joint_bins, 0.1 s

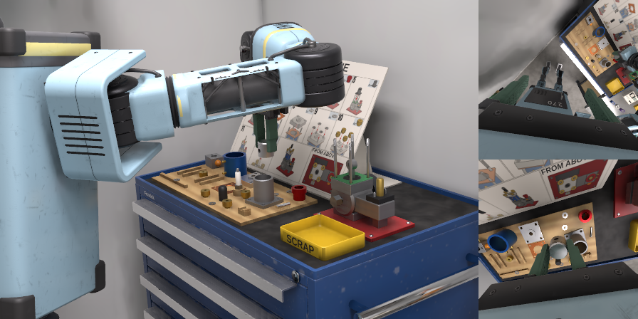R joints 109 60 -96 103 -85 91 -101, 448 -338 118, 0 0 -100, -59 -80 -1, 33. L joints 162 -2 -117 58 -24 105 -127, 361 -10 478, 0 0 -100, 0 -100 0, 110. Torso joints 509. Base. Camera -997 -889 558, 88 37 -29, 37 -93 -6

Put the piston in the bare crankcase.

132 137 131 128 130 135 120 48 128 128 128 128 128 128 128 255 128 128 128 128
